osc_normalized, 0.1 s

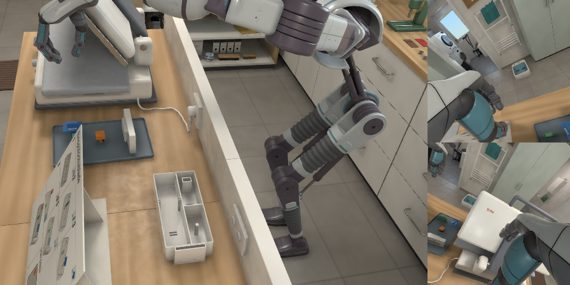R 600 29 476, 0 0 -100, 100 0 0, 119, tips 21 -14 152, 30 130 154, 6 130 155. L 871 444 387, 0 2 -100, -91 -40 0, 26, tips 22 -34 153, 30 -80 154, 6 -82 154. Base. Camera 638 1474 956, -12 -77 -63, -99 8 9

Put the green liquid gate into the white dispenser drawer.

[0.000, 0.000, 0.000, 0.000, 0.000, 0.000, -1.00, 0.000, 0.000, 0.000, 0.000, 0.000, 0.000, 0.000, 0.000, 0.000, 0.010, -0.037, -0.147, -0.001, -0.004, -0.025, 0.52, 0.000, 0.000, 0.000, 0.000, 0.000, 0.000, 0.000, 0.000, 0.000, 0.000, 0.000, 0.000]
